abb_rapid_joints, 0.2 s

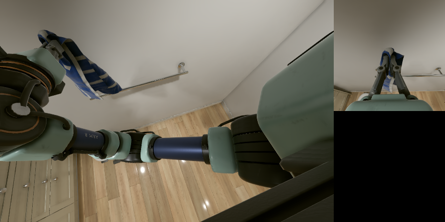R joints 22 51 119 -65 -104 10, 359 -367 1504, 0 -95 -32, -100 0 0, 2. Torso joints 439. Base. Camera 181 -53 1696, -12 -35 -93, -94 33 0
MoveAbsJ [22.1,50.9,118.8,-65.2,-104.3,9.7], vmax, fine, tool0;
g_MoveTo 2.2;
Set_torso [439.5];
Set_base [0.0,0.0,0.0];

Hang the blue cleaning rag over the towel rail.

MoveAbsJ [22.0,50.9,118.6,-65.3,-104.3,9.8], vmax, fine, tool0;
g_MoveTo 0.0;
Set_base [-36.7,0.3,0.0];
